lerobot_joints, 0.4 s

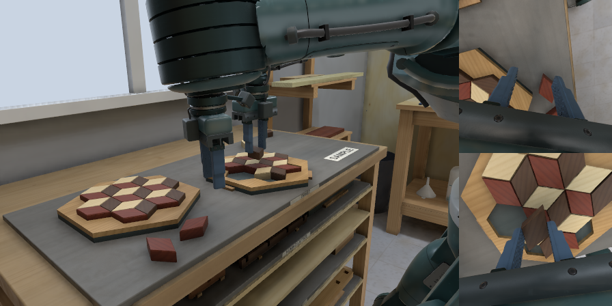R joints 89 11 -99 86 -91 82 -90, 452 12 94, 0 -2 -100, -26 -96 2, 35. L joints 79 61 -87 115 85 -85 -70, 404 250 98, -1 -4 -100, -83 56 -1, 51. Torso joints 435. Base. Camera 40 715 314, 55 -79 -28, -82 -57 -2
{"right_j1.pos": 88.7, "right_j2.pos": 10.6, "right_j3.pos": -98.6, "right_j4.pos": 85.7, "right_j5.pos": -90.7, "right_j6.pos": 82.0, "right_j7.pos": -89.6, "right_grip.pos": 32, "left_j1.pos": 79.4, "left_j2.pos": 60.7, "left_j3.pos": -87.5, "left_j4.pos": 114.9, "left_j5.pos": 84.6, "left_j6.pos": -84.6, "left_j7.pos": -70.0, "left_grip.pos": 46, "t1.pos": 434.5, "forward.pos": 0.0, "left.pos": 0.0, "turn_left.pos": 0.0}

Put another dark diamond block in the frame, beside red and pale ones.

{"right_j1.pos": 87.3, "right_j2.pos": 5.2, "right_j3.pos": -98.9, "right_j4.pos": 80.6, "right_j5.pos": -91.6, "right_j6.pos": 81.0, "right_j7.pos": -97.1, "right_grip.pos": 1, "left_j1.pos": 77.5, "left_j2.pos": 69.0, "left_j3.pos": -87.5, "left_j4.pos": 114.5, "left_j5.pos": 82.3, "left_j6.pos": -83.1, "left_j7.pos": -77.5, "left_grip.pos": 46, "t1.pos": 434.5, "forward.pos": 0.0, "left.pos": 0.0, "turn_left.pos": 0.0}
